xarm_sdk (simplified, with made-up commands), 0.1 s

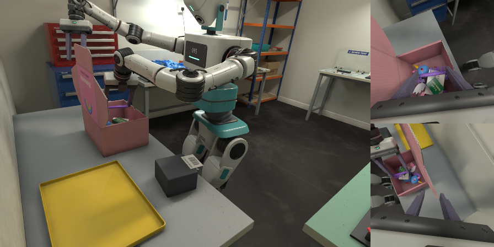R 640 -234 336, 15 34 -93, 92 -40 0, 50. L 496 -49 163, 6 -49 -87, -100 -1 -7, 89. Base. Camera 649 922 519, -42 -81 -42, -90 43 6
right.set_servo_cartesian([640.1, -234.0, 336.4, -180.0, -22.0, 66.3])
right.set_gripper_position(330)
left.set_servo_cartesian([496.0, -48.8, 162.9, -175.7, -29.0, -91.7])
left.set_gripper_position(593)
base.move(0.0, 0.0, 0.0)

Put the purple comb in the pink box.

right.set_servo_cartesian([639.9, -233.9, 336.3, -180.0, -22.0, 66.3])
left.set_servo_cartesian([496.1, -50.2, 146.9, -175.7, -29.0, -91.6])
left.set_gripper_position(570)
base.move(-0.1, 0.0, 0.0)
